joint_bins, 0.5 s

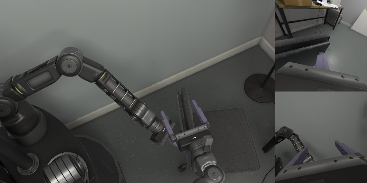R joints -82 -65 -88 97 1 66 91, 500 -310 909, 41 91 -7, 91 -41 -2, 110. L joints -25 75 17 83 126 7 4, 482 -363 627, 20 -77 -60, -97 -26 0, 0. Torso joints 363. Camera 128 -581 1859, 29 40 -87, 72 -69 -7

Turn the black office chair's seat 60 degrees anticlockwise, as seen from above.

128 128 128 128 128 128 128 255 129 132 133 123 124 122 129 0 128
